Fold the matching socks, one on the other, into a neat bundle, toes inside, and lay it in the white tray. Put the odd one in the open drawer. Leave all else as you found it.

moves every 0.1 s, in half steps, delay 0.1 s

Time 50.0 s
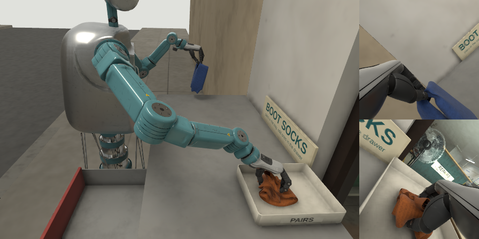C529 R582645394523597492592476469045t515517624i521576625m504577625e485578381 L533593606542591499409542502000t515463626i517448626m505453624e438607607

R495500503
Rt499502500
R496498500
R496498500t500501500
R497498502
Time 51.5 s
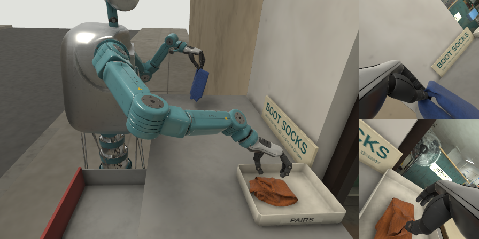C529 R579629396523597493592476469051t515514624i521580625m504580625e481570376 L531592570540591490412542522000t515463626i517448626m505453624e446611599

R458470539500476507500 L493494374499524498500e546508452
R449480547501470509500 L493496374497524499500
R441486554500468512500 L493496374498524501500
R438488556500468512500 L493494374500524500500
R436490557500468512500 L494494373500524500500
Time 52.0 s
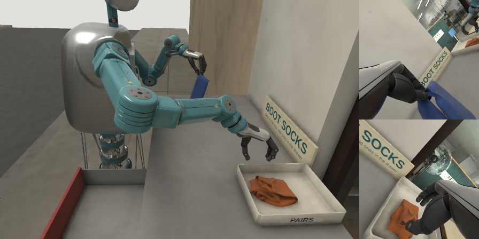C529 R567621406518598496598482490051t515514624i521580625m504580625e474563371 L529590537537591481418542540000t515463626i517448626m505453624e458612586

R436492557500468512500 L494494373499524498500e549480461
R436492557500468512500 L494494373499524498500e556460488
R437490558500468512500 L494496376500522500500e564442502
R437490558500466512500 L494496376498522501500e567434495
R439490557500468512500 L495496378498524501500e559448470
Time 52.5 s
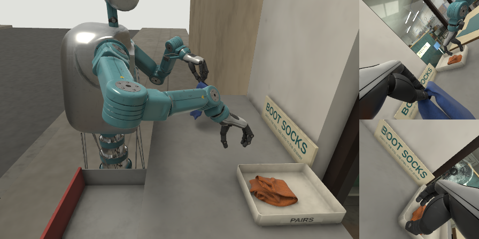C529 R548619423508600499597492521051t515514624i521580625m504580625e469558368 L527589500533591475430541558000t516463626i517448626m505453624e476601577

R443492553502470511500 L495496386497522499500e542468445
R450492546501474509500 L495496401497520499500
R464494533500482507500 L496496426497514499500
R477496523500488504500 L497498453498510501500
R487498513 L500498477
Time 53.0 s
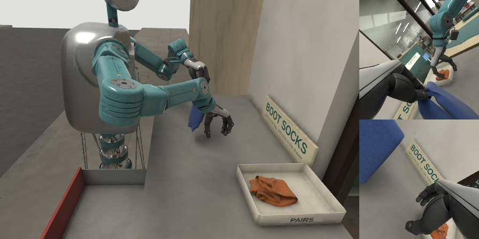C529 R536617434501600500591499541051t515514624i521580625m504580625e468557368 L525588476528591469439542568000t516463626i517448626m505453624e482596565

hold
hold
hold
hold
hold
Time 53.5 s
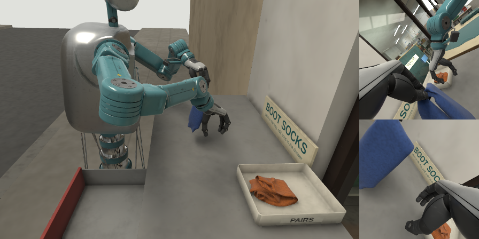C529 R535616435500600500590500543051t515514624i521580625m504580625e468557368 L525588473527591468441542569000t516463626i517448626m505453624e483596563

hold
hold
hold
hold
hold
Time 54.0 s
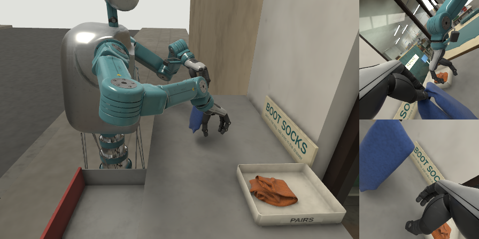C529 R535616435500600500590500543051t515514624i521580625m504580625e468557368 L525588473527591468441542569000t516463626i517448626m505453624e483596563

hold
hold
hold
hold
hold
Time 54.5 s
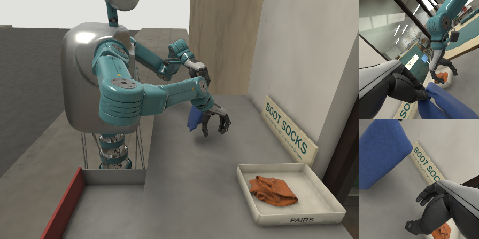C529 R535616435500600500590500543051t515514624i521580625m504580625e468557368 L525588473527591468441542569000t516463626i517448626m505453624e483596563

hold
hold
hold
hold
hold
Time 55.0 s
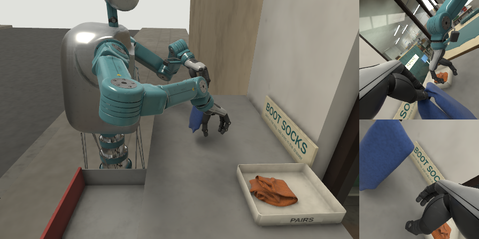C529 R535616435500600500590500543051t515514624i521580625m504580625e468557368 L525588473527591468441542569000t516463626i517448626m505453624e483596563

hold
hold
hold
hold
hold
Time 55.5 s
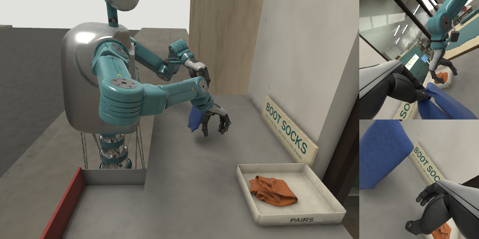C529 R535616435500600500590500543051t515514624i521580625m504580625e468557368 L525588473527591468441542569000t516463626i517448626m505454624e483596563

hold
hold
B496501498
B486502495
L497498499 B474503491
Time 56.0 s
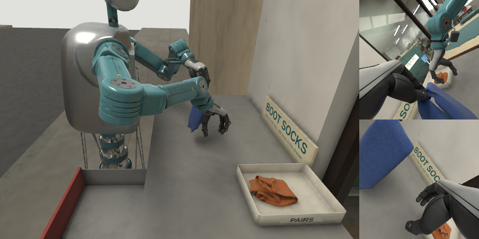C529 R534617435500600500590500543051t515514624i521580625m504580625e467557368 L525588473527591468441542569000t516463626i517448626m505454624e482596563

B462505488
B452506484
R498500501 B444507482
B439508480
B437508479
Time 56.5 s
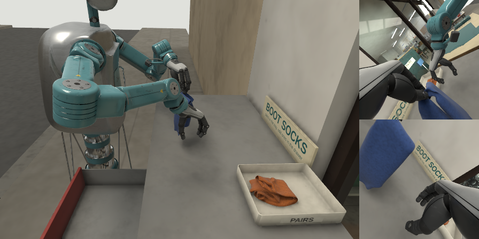C529 R509617428500600500592500539051t515514624i521580625m504580625e439557364 L502588466525591467444542572000t516463626i517448626m505454624e464596559

B438508479
B441508480
B446508482
B454506484
B464504488
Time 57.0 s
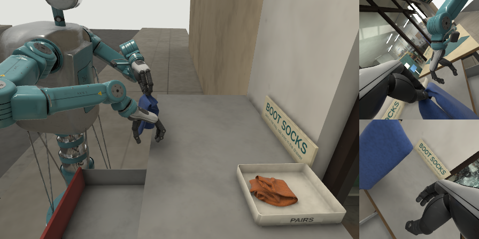C529 R470616420500600500595499531051t515514624i521580625m504580625e396557362 L466588459523591465450542576000t516463626i517448626m505454624e436596554

B475503492
B487502496
B496497498
B499489500
B496478500
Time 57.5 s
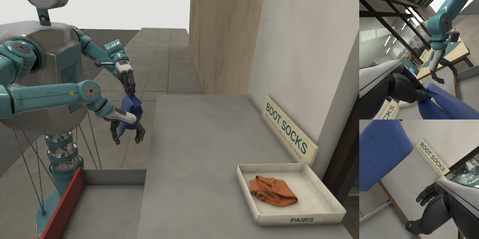C529 R456616418500600500596500529051t515514624i521580625m504580625e380557361 L453588457522591464452542577000t516463626i517448626m505454624e425596552

B492467500
B489457500
B487449500
B486443500
B485439500
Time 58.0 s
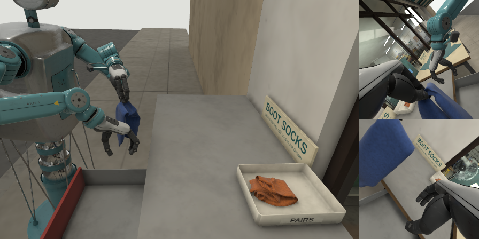C529 R453616399500600500596500529051t515514624i521580625m504580625e377557342 L449588437522591464452542577000t516463626i517448626m505454624e422596533

B485437500
B485437500
B485438500
B486441499
B487446499
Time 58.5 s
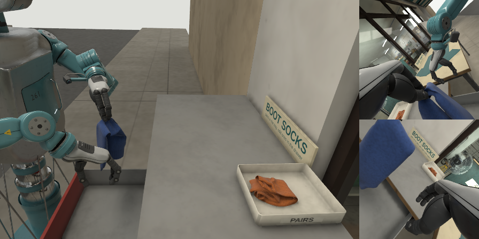C529 R446617364500600500596500529051t515514624i521580625m504580625e370557308 L442588403522591464452542577000t516463626i517448626m505454624e415596499

B489454500
B491462500
B493472500
B496482500
hold
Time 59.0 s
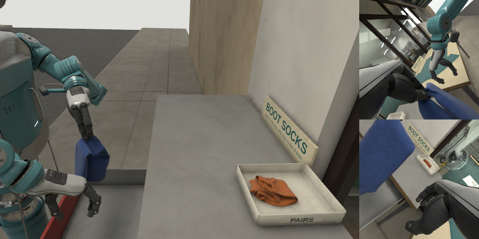C529 R441617340500600500596500529051t515514624i521580625m504580625e364557284 L437588378522591464452542577000t516463626i517448626m505454624e410596475

hold
hold
hold
hold
hold
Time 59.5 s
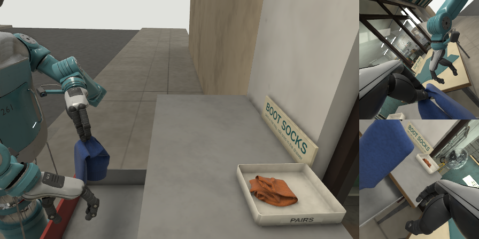C529 R441617338500600500596500529051t515514624i521580625m504580625e364557282 L437588377522591464452542577000t516463626i517448626m505454624e410596473

hold
hold
hold
hold
hold
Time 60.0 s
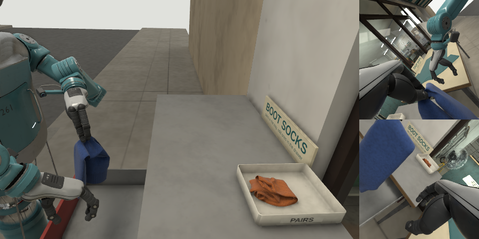C529 R441617338500600500596500529051t515514624i521580625m504580625e364557282 L437588377522591464452542577000t516463626i517448626m505454624e409596473

hold
hold
hold
hold
hold
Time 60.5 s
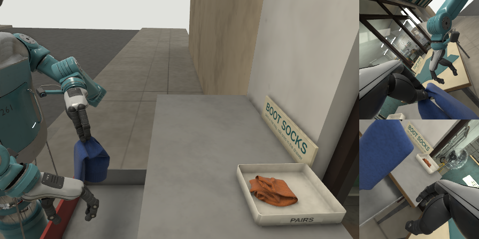C529 R441617338500600500596500529051t515514624i521580625m504580625e364557282 L437588377522591464452542577000t516463626i517448626m505454624e409596473

hold
hold
L501520497503500501500
L501542495504500502500
L502572492508500505500
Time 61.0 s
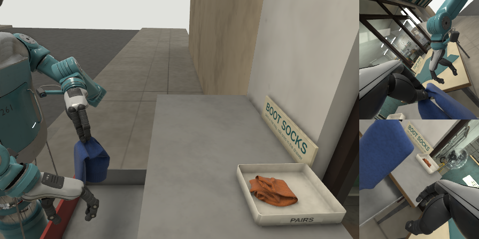C529 R441617338500600500596500529051t515514624i521580625m504580625e364557282 L437589377522591465452542577000t516463626i517448626m505454624e409596473

L505594488510500506500
L505608488511500507500
L503608486511500507500
L505608488511500507500
L503608489511502507500
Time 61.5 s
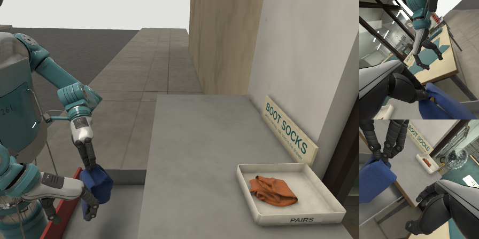C529 R441617338500600500596500529051t515514624i521580625m504580625e364557282 L438613374517595473450532580000t516463626i517448626m505454624e404603473

L503608498511502507500
L502604508511500507500
L502592520510500506500
L500582531510500506500
L499572542508500505500
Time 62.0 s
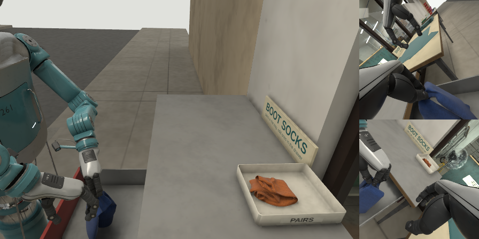C529 R441617338500600500596500529051t515514624i521580625m504580625e364557282 L438640375511598482449520584000t516463626i517448626m505454624e398608472

L501566548508500505500e489510537
L500562551507500503500e490508538
L498562552507500503500e489508537
L498564555508500505500
L499562554508500505500
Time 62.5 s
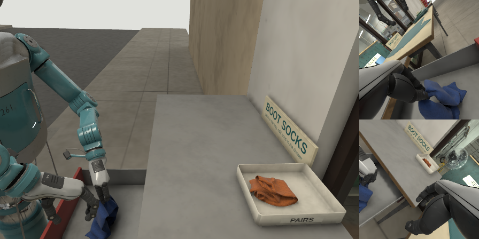C529 R441617338500600500596500529051t515514624i521580625m504580625e364557282 L438659389507599490448512585000t516463626i517448626m505454624e394612482

L499562554506500506500
L498562552505500504500
L499556549507500503500
L499548542507500503500
L500536531
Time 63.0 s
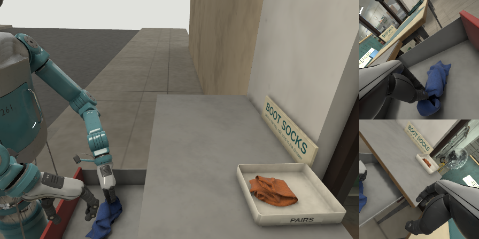C529 R441617338500600500596500529051t515514624i521580625m504580625e364557282 L438673401503600495448506585000t516463626i517448626m505454624e392613488

L499526522
L500512512501500502500
hold
hold
hold
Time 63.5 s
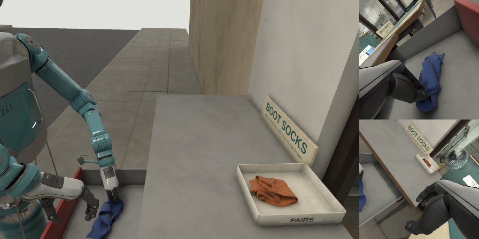C529 R441617338500600500596500529051t515514624i521580625m504580625e364557282 L438679407501600497448504585000t516463626i517448626m505454624e391613490

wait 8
L500498500t501479492i503515494m500502499
L500496500t500490496i503506498m499493501
L500494500t499508499i502487501m499479503
L500492500t497521499i500478499m500475501
L500492500t498523499i500477499
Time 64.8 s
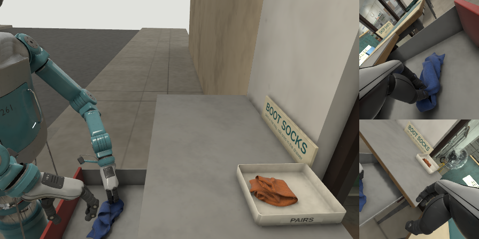C529 R441617338500600500596500529051t515514624i521580625m504580625e364557282 L438678406501600497448504585001t517462625i521446626m504447625e391613490

L502488499t499516500i501484499m500486500
L501464497t500506500
L498434497i500498500m500496500
L498406497
L499392498
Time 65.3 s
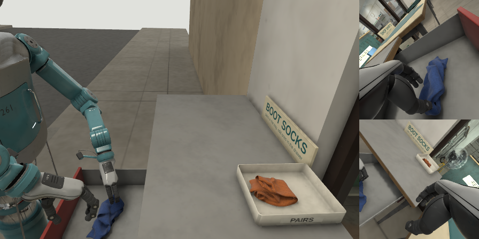C529 R441617338500600500596500529051t515514624i521580625m504580625e364557282 L438670406502600496448504585046t515484625i521423625m504423626e392612492

L498388504e529468522
L493390516500500500500e526466529
L484396535495500496500e509470550
L474406555491500493500
L467416571489500493500
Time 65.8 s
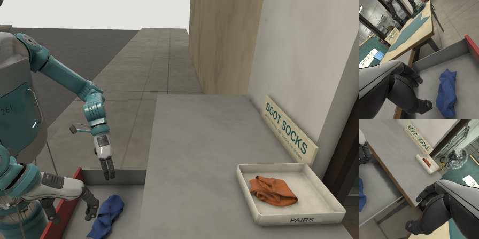C529 R441617338500600500596500529051t515514624i521580625m504580625e364557282 L436642409503600495448506585045t515484625i521423625m504424625e397604500

L467422578487500494500
L469432574487500494500
L472442563490500494500
L479456547492500495500
L486472531
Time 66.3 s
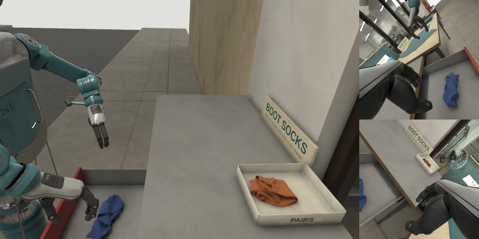C529 R441617338500600500596500529051t515514624i521580625m504580625e364557282 L428623427510598485449518584045t515484625i521423625m504424625e389597521

L493488516
hold
hold
hold
L500500500
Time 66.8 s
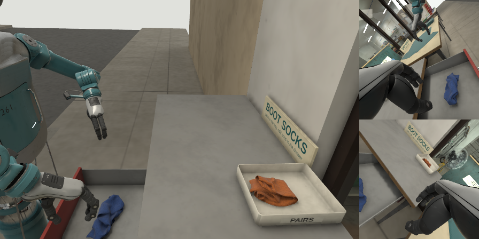C529 R441617338500600500596500529051t515514624i521580625m504580625e364557282 L427619431511598483449520583045t515484625i521423625m504424625e387594526

hold
hold
hold
hold
hold
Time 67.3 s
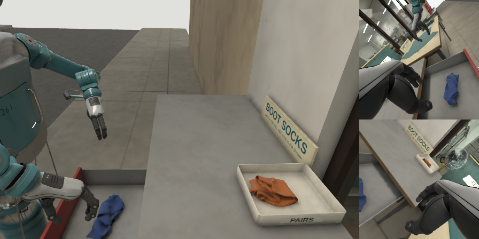C529 R441617338500600500596500529051t515514624i521580625m504580625e364557282 L427619431511598483449520583045t515484625i521423625m504424625e387594526

done
